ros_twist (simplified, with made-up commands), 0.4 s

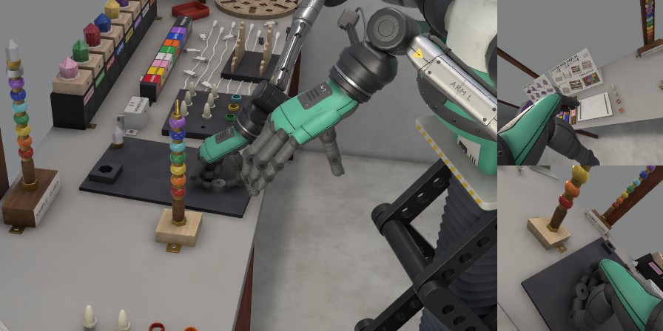R 425 -248 806, 1 0 -100, 100 -10 1, 16, tips 17 24 106, 18 66 108, 6 43 74, -10 40 66, -21 39 60. L 432 250 1174, 0 0 -100, -100 0 0, 96, tips 15 12 123, 21 -106 124, 4 -106 125, -13 -107 122, -28 -104 102. Base. Camera 712 1075 1751, -21 -81 -55, -97 23 4

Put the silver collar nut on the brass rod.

right_twist: {linear: {x: 0.000, y: 0.000, z: 0.042}, angular: {x: 0.00, y: 0.00, z: 0.00}}
right_gripper: {position: 0.000}
right_thumb: {thumb_x: 0.004, thumb_y: 0.015, thumb_z: -0.004}
right_index: {index_x: 0.003, index_y: -0.013, index_z: -0.006}
right_middle: {middle_x: 0.001, middle_y: 0.000, middle_z: -0.013}
right_ring: {ring_x: 0.000, ring_y: -0.001, ring_z: -0.012}
right_little: {little_x: 0.003, little_y: 0.000, little_z: -0.012}
left_twist: {linear: {x: 0.000, y: 0.000, z: 0.000}, angular: {x: 0.00, y: 0.00, z: 0.00}}
left_gripper: {position: 0.096}
left_thumb: {thumb_x: 0.000, thumb_y: 0.000, thumb_z: 0.000}
left_index: {index_x: 0.000, index_y: 0.000, index_z: 0.000}
left_middle: {middle_x: 0.000, middle_y: 0.000, middle_z: 0.000}
left_ring: {ring_x: 0.000, ring_y: 0.000, ring_z: 0.000}
left_little: {little_x: 0.000, little_y: 0.000, little_z: 0.000}
cmd_vel: {linear: {x: 0.000, y: 0.000}, angular: {z: 0.000}}
